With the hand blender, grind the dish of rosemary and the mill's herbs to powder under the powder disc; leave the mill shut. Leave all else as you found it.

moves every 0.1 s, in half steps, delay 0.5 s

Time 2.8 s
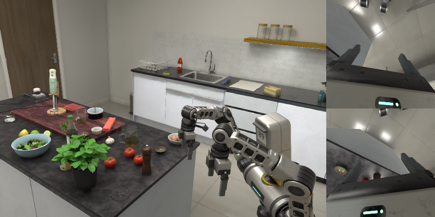C521 R534669537500600500516500401110e587635582 L555655456500600500516500401110e615628428

hold
R500498500 L500498500
R500490500e500490500 L500490500e500490500
R500480500e500480500 L500480500e500480500
R500472500e500470500 L500472500e500470500
R500466500e500464500 L500466500e500464500
R500456500e500460500 L500458500e498460502
R500448500e500458496 L500450500e498460504
R500452500e500458496 L500450500e498460504
R500458500e500460500 L500458500e498460500
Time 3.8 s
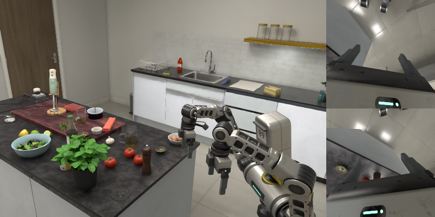C521 R534667537500600500516500401110e587633582 L555653456500600500516500401110e615626428

R500462500e500460502 L500462500e500460498
R500462500e500460500 L500460500e500460500
R500462500e500460500 L500462500e500460500
R500460500e500460500 L500462500e500460500
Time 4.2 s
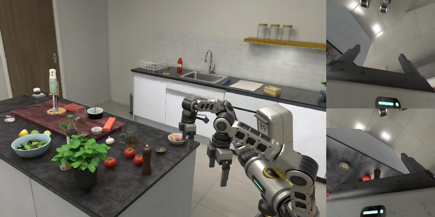C521 R534657537500600500516500401110e587624581 L555643456500600500516500401110e615617428

R500462500e500460502 L500462500e500460500
R500460500e500460500 L500458500e500460500
R500460500e500460500 L500460500e500460500
R500458500e500460500 L500460500e500460500
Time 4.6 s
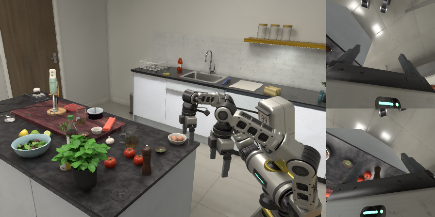C521 R534648537500600500516500401110e587615581 L555634456500600500516500401110e615608428

R500460500e500460500 L500462500e500460500
R500460500e500460500 L500460500e500460500
R500462500e500460500 L500462500e500460500
R500462500e500460500 L500460500e500460500
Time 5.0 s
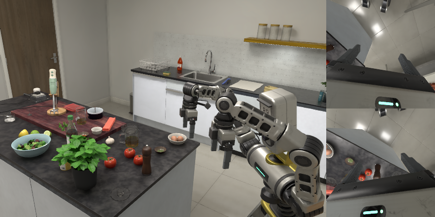C521 R534639537500600500516500401110e587606581 L555625456500600500516500401110e615599428

R500462500e500460500 L500460500e500460500
R500462500e500460500 L500462500e500460500
R500460500e500460500 L500462500e500460500
R500460500e498460500 L500460500e500460500
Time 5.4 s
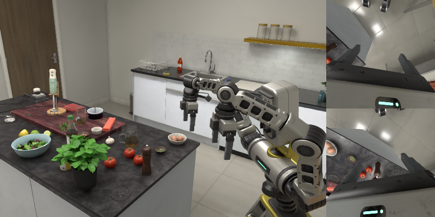C521 R534628537500600500516500401110e587595581 L555615456500600500516500401110e615588428

R500460500e498460500 L500458500e500460500
R500460500e500460500 L500460500e500460500
R500460500e500460500 L500462500e500460498
R500466500e500460502 L500466500e502460496
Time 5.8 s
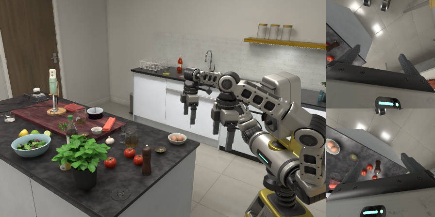C521 R534621537500600500516500401110e587588581 L555608456500600500516500401110e615582428

R500476500e500464506 L500474500e504462494
R500486500e500478504 L500484500e502476496
R500494500
hold
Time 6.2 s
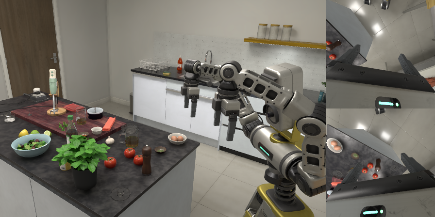C521 R534612537500600500516500401110e587579581 L555598456500600500516500401110e615573428

hold
hold
B501500499
B509500492
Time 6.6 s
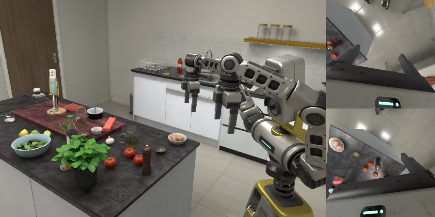C521 R534606537500600500516500401110e587572582 L555593456500600500516500401110e615565427

B524500480
R494502502 B540499468
B549498461
L492502501 B549498460
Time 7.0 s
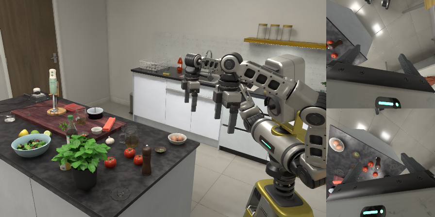C521 R534606537500600500516500401110e587572582 L555593456500600500516500401110e615565428

B541499466
B528499477
B511500490
L506498498
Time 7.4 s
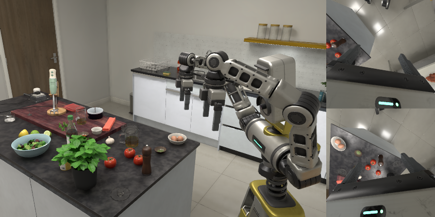C521 R525606543500600500509500400110e582572584 L539593461500600500509500400110e601565428

hold
R502498498
hold
hold
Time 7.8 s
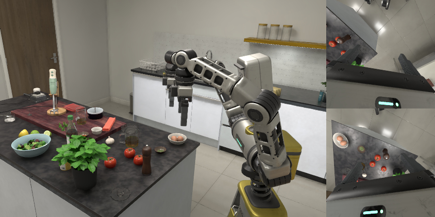C521 R512606552500600500500500400110e572572588 L519593469500600500500500400110e575565431

hold
hold
R496512506497508510500e510508525 L495506486512492501500e499510466
R491524513494520524500e520520552 L487512467526480502500e498524426
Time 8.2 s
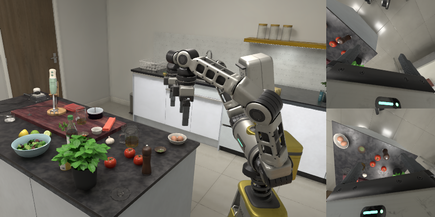C521 R513606552500600500500500400110e572572588 L520593468500600500500500400110e575565431

R488534521491532537500e530536579 L481518442542468503500e495548385
R486544527488540547500e533554593 L474522428554460504500e497576357
R480552524486548549500e523568588 L467524415562454507500e506604350
R473556516482556547494e504572571 L463524409568450507500e523618361
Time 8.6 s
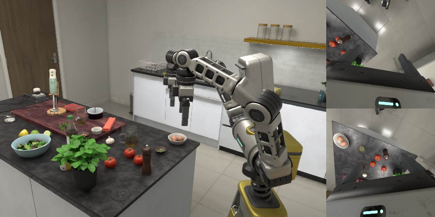C521 R513606552499600500499500400110e572572588 L520593468500600501501501400110e575565431

R466560493475562534500e481556539 L462522403570448506500
R460562469468564520493e468522501 L464520403568448505500
R452564446461568507500 L465524413566448503500
R447566432456570498493 L467528431564448497500
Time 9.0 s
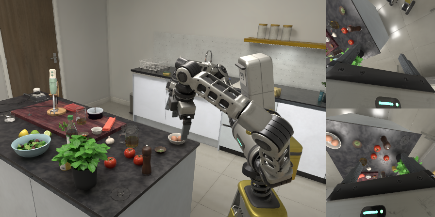C521 R510615557469595497475488404110e578580603 L515597455492594534525535410110e574575407

R446566425454570494500 L473536468561448487500
R446566425452570494494 L479542506556448476500
R446566427454568494500e437496433 L486550543553448466500
R448564428454566494493 L493556564549450460500
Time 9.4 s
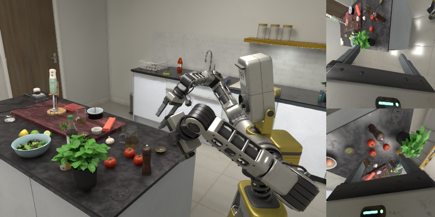C521 R501630552448585499435459436098e572590610 L506603432463560571553576463110e586607378

R453556434458560495500 L495552564545456462500
R458548442464552497500 L495546558541462465500
R460544449468548497493 L498542554537466467500
R462542449468546497500 L498538550533468469500
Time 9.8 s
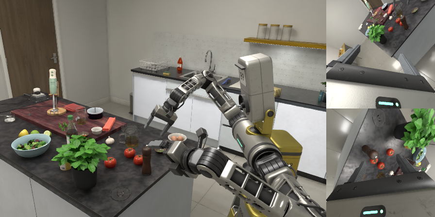C521 R490643537450586497415450486085e561589599 L501611430443538573567573514110e594621372

R462542451470546498500 L498536544530470472500
R462542451470546496494 L499536542530472474500e478486504
R457550440462554495500e465530437 L497532538528476476500
R449560432458562497495 L497528532524478480500
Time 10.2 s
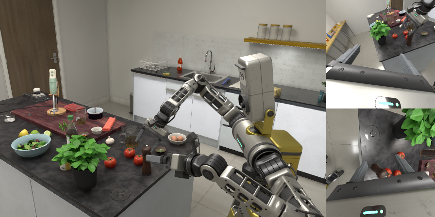C521 R480655523451587493418456537071e549591586 L500622444431532564572541557110e596627371

R449566438462558497500 L499516518515486489500
R454568450468546497500
R460570471478532498500
R465572489488518499500
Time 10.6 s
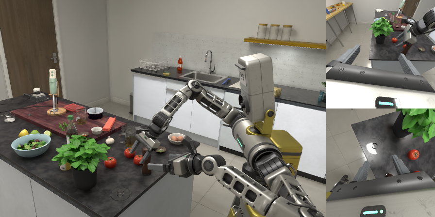C521 R472665511450586490437472573065e540596575 L500630454424534556562511577110e593624372

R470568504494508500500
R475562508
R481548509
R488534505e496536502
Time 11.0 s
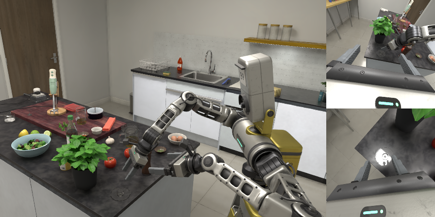C521 R461680499448585487470496595060e533607560 L500633457422534553556500583110e589621373

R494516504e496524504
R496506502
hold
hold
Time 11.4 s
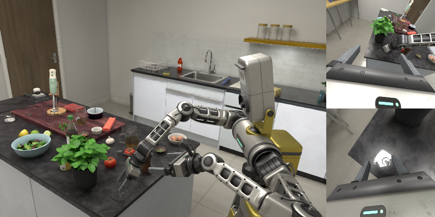C521 R454696499448585487476500597060e529621554 L500633457422534553556500583110e589621373

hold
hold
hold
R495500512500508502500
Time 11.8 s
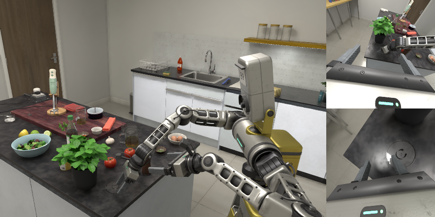C521 R453698500448584487476500597060e529625555 L500633457422534553556500583110e589621373

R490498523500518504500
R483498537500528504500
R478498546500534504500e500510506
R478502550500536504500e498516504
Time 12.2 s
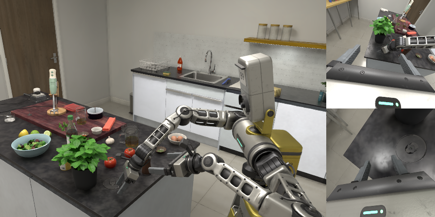C521 R453698500448584487476500597060e529625555 L500633457422534553556500583110e589621373

R480506547500534506500e498510496
R485514535502526504500e499514490
R490518521502518502491
R495522510
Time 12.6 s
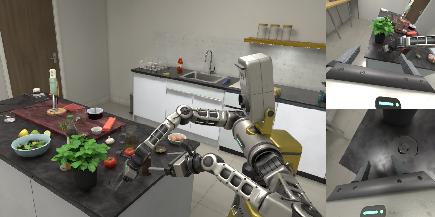C521 R450698507444583497495500600060e529625555 L500633457422534553556500583110e589621373

R500522504500502500495
R500520500
R500514498500500500460
R502510498500500500460 L500500500
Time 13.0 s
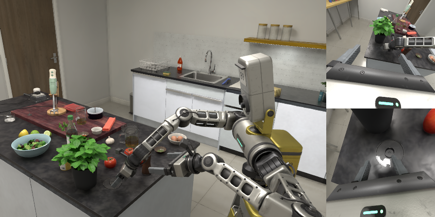C521 R446700515442581509516500599055e529628554 L500633457422534553556500583110e589621373

R502510498500498500480
hold
R502508498498500498500
hold
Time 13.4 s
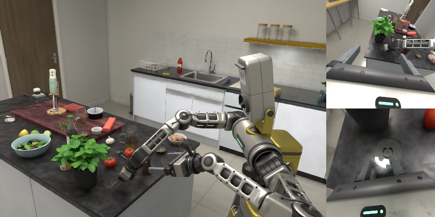C521 R446704516442581510517500599020e529631553 L500633457422534553556500583110e589621373

R500496500
R502490500
R504480496
R517466491
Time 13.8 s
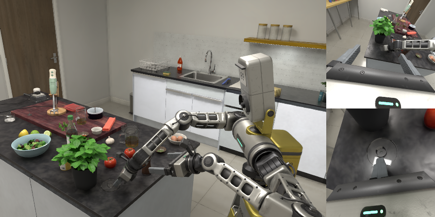C521 R446705516442581510516500599000e528631553 L500633457422534553556500583110e589621373

R529452484
R546444478
R559438469
R567436465
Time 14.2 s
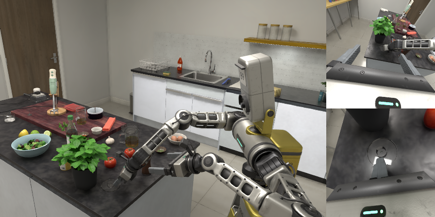C521 R447703515442581510517500599000e529629553 L500633457422534553556500583110e589621373

R573434464
R573434472500496500500
R569434486500490502500
R566434505500482504500
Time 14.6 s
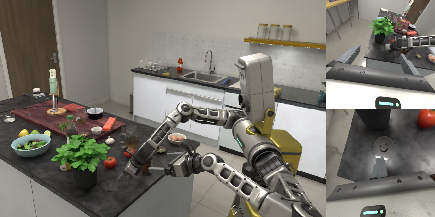C521 R455692511442581510517500599000e529621556 L500633457422534553556500583110e589621373

R563434521497474508500
R559432535497468510500
R559430545497464512500
R558430549497462512500
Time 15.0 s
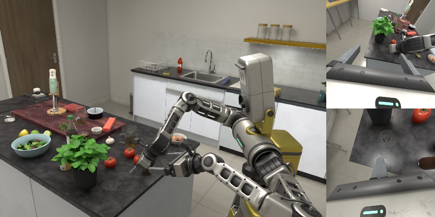C521 R470678504441580508514500599000e533607558 L500633457422534553556500583110e589621373

R560432551497462512500
R560432551497462514500
R558432549497462514500
R554436547497464512500e591524596
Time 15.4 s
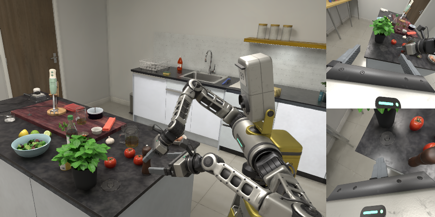C521 R486661511434575492490502599000e544594580 L500633457422534553556500583110e589621373

R549442542499468510500
R538456531499474508500
R524470520500482506500
R511484511
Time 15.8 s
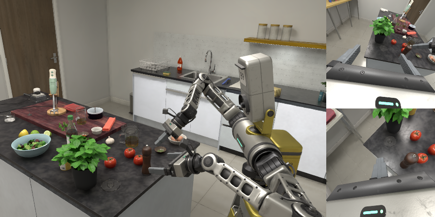C521 R497647521432568473465502594000e556593599 L500633457422534553556500583110e589621373

R504494504500498500500
hold
hold
R485514493500508498510
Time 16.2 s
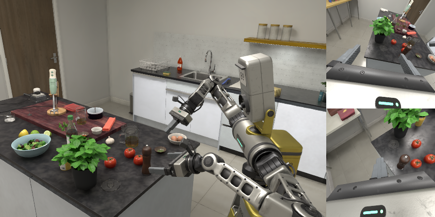C521 R507636529435563458445500584000e574599616 L500633457422534553556500583110e589621373

R469528483500518498515
R450546472500528496500
R434560467500538494512e418462419
R425568460501544492500e406470398
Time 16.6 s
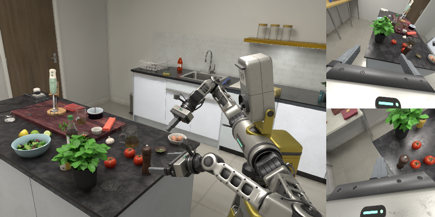C521 R508635530436563456444500583000e576601619 L500633457422534553556500583110e589621373

R421572458501546492513e401488384
R421576456501548492500e406508376
R421576456501550492512e416524373
R423576458501548492500e430540374
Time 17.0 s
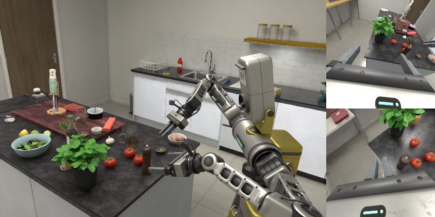C521 R500642526431565467458501591027e568597612 L500633457422534553556500583110e589621373

R425574460500546494508
R428572470500540494500
R431568484500530494500
R434562503500518496500
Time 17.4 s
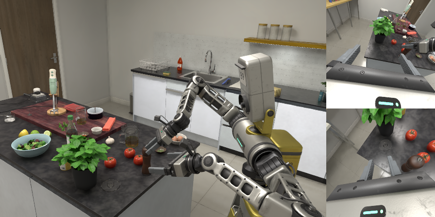C521 R483659516428569493492502600052e547594587 L500633457422534553556500583110e589621373

R436558517500510498500
R438556525
R439556529
R443552532
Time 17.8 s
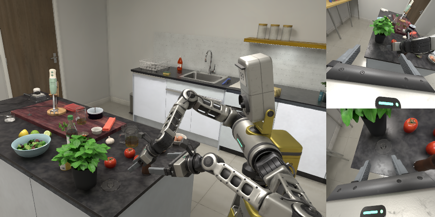C521 R466675508434573516524501597060e534605561 L500633457422534553556500583110e589621373

R450546528
R460536521
R473524514
R485512507
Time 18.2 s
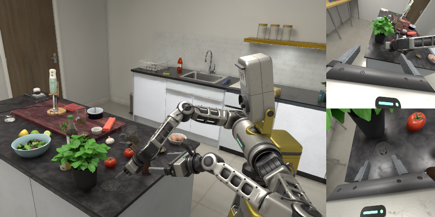C521 R452688512436574521531500595060e530619553 L500633457422534553556500583110e589621373

hold
hold
hold
R496504504
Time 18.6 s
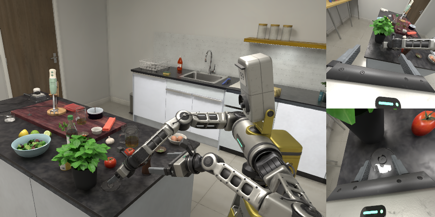C521 R443697517436574521531500595060e529630550 L500633457422534553556500583110e589621373

R494510505500500502497
R494516504
R494520504502502500492
R494522504
R496520504500500500500
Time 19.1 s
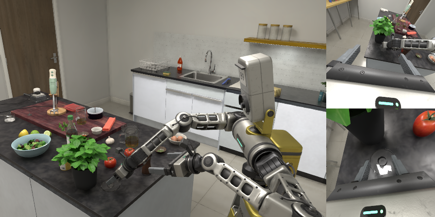C521 R442698517436574521531500595060e529632549 L500633457422534553556500583110e589621373

R498516502
R500512502500500500460
R500506500500500500460
R500502500500500500490
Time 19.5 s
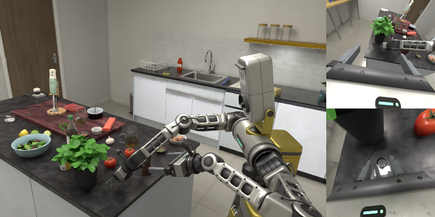C521 R440702518436573521531500595049e529636547 L500633457422534553556500583110e589621373

R500502500500500500490
R500502500500500500490
R504492498
R508480495
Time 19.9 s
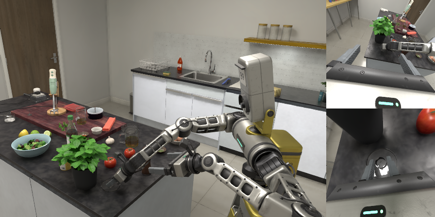C521 R439705519436573521531500595031e529638547 L500633457422534553556500583110e589621373

R519464489
R536452479
R552442472e503430518
R565436467
R573434464
R575434462
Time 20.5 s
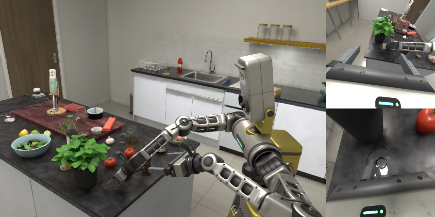C521 R440703518436573521531500595031e529636548 L500633457422534553556500583110e589621373

R575434470500496500500
R574432480500490500500
R570432500500480502500
R567432517500470504500e534432575
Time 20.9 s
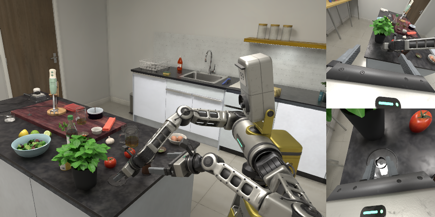C521 R451690512435573521531500595031e529622552 L500633457422534553556500583110e589621373

R566432533498462506500e544436598
R565432543500456506500
R564432547500454506500
R566432547500454506500
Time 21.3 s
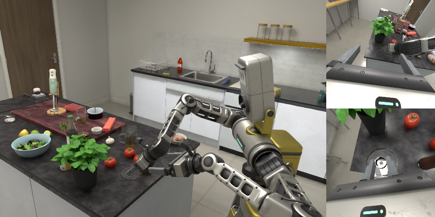C521 R468676506434573518527500596031e533608556 L500633457422534553556500583110e589621373

R566430547499454508500
R566432547499454508500e597508618
R563436543498456506500e598520604
R557442539498460506500
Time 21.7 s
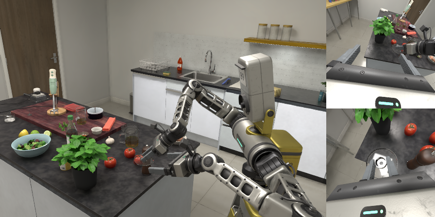C521 R482661512428570499500501600031e542595577 L500633457422534553556500583110e589621373

R544456530500470506500
R528470520500480504500
R513482509500488502500
R504492502
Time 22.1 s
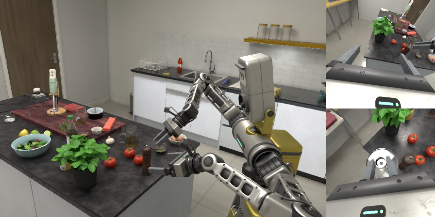C521 R499644524430565471462501593031e566595609 L500633457422534553556500583110e589621373

R500498502
hold
hold
hold
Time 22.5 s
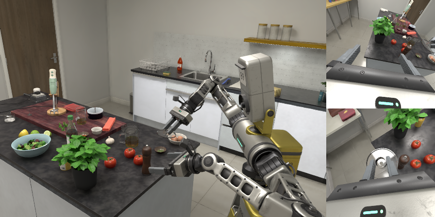C521 R508636530435562457445500584031e575600618 L500633457422534553556500583110e589621373

B500500499
B500500495
B500500488
B500500481
